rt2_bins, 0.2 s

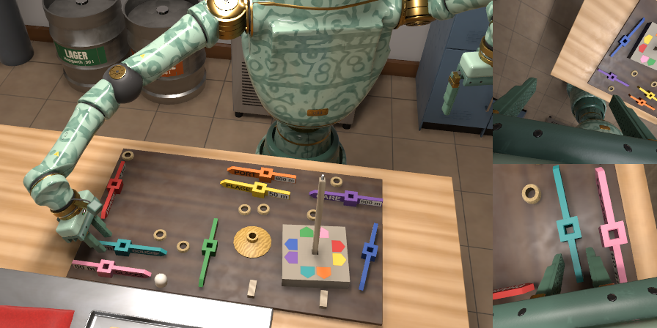R 508 -572 825, 10 39 -91, 97 -23 0, 34. L 481 240 1153, 0 0 -100, 0 -100 0, 110. Base. Camera 1270 -294 1890, -67 6 -74, 9 100 -1

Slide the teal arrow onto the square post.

0 127 128 120 128 128 128 177 128 128 128 128 128 128 0 128 128 128
